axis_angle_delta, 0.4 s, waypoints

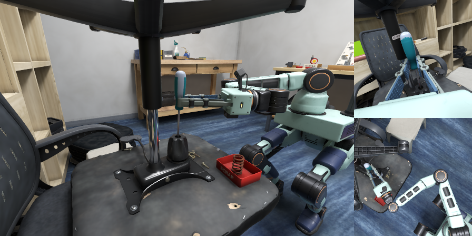R 697 -23 771, 92 -40 1, -40 -92 1, 21. Base. Camera 942 390 886, -45 -83 -33, -88 47 0

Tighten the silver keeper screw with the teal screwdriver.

position: -0.2 -0.3 0.8; rotation: 0.00 0.00 1.00 11.8; gripper: 0.0
base: 0.0 0.0 0.0
